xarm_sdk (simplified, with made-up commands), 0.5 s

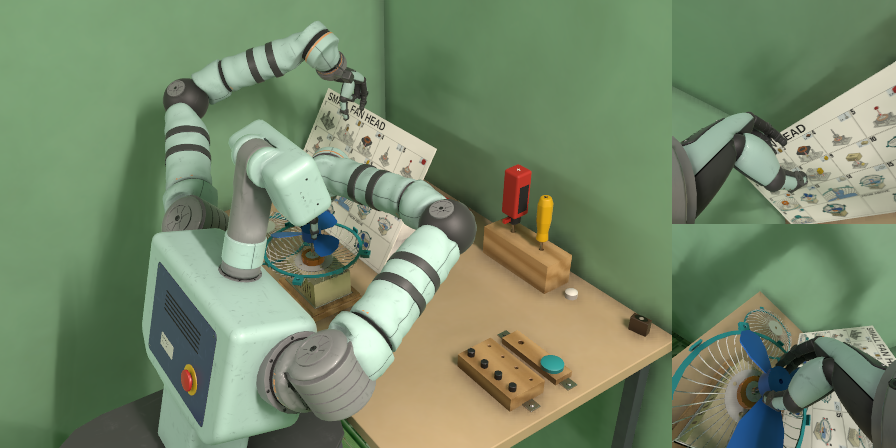R 357 240 158, 1 0 -100, 17 99 0, 33, tips 13 17 104, 20 61 105, 5 64 105. L 562 378 313, 0 0 -100, -94 -34 0, 28, tips 13 -11 104, 12 -68 105, 5 -37 62. Base. Camera -266 -927 1006, 43 73 -54, 85 -53 -5
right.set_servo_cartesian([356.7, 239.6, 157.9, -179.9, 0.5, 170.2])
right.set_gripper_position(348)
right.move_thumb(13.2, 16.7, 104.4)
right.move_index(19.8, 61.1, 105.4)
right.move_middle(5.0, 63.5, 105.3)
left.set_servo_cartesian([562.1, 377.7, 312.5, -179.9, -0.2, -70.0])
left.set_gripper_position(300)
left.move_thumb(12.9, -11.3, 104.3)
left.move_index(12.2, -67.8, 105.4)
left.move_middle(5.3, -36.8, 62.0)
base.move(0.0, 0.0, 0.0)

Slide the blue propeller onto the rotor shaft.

right.set_servo_cartesian([356.5, 238.4, 156.1, -179.7, 0.8, 168.9])
right.set_gripper_position(188)
right.move_thumb(13.8, 25.2, 103.1)
right.move_index(19.5, 57.3, 104.4)
right.move_middle(5.0, 57.8, 103.7)
left.set_servo_cartesian([561.8, 377.2, 312.7, -179.9, -0.1, -70.0])
left.set_gripper_position(301)
left.move_thumb(12.2, -11.3, 104.2)
left.move_index(12.2, -68.2, 105.4)
left.move_middle(5.3, -36.8, 62.1)
